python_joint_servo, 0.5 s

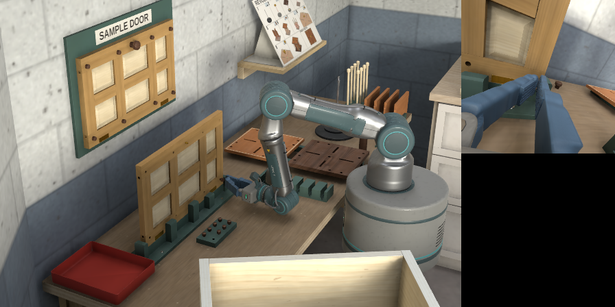R joints -25 67 125 -144 101 7, 593 101 73, 98 -19 2, -19 -98 0, 3. Torso joints 136. Base. Camera -474 2214 1310, 40 -81 -43, -90 -45 0
arm.servo_j([-0.433, 1.166, 2.185, -2.505, 1.759, 0.130])
arm.gripper.move(0.003)
torso.move(0.136)
base.move(0.000, 0.000, 0.000)

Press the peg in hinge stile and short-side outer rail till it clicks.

arm.servo_j([-0.359, 1.156, 2.213, -2.733, 1.783, 0.095])
arm.gripper.move(0.006)
